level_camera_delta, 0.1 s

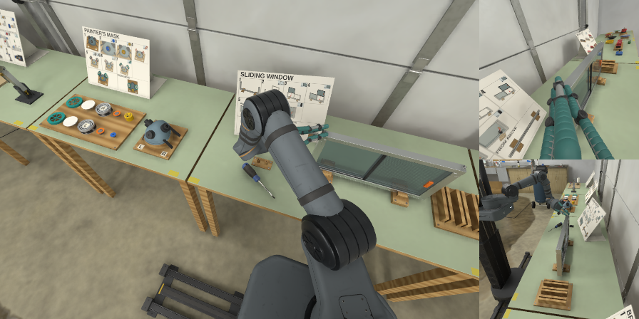R 301 625 566, 93 10 34, 35 -50 -79, 19. Base. Camera 880, 0 82 57, 100 0 0

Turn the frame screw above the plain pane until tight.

R488490495494503517500 B500500500
